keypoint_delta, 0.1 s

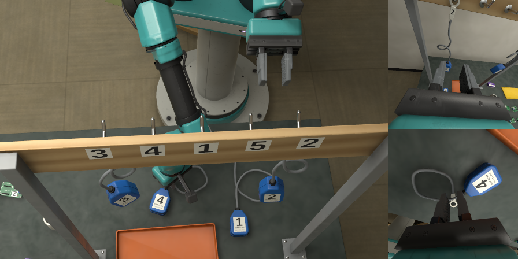R -30 1322 461, 3 100 -4, -75 0 -66, 18. L 161 786 470, 0 25 -97, -100 2 0, 31. Camera 1379, 2 91 42, 100 -2 0

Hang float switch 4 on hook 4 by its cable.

R495507504514497478521497484 L500500500500500500500500500
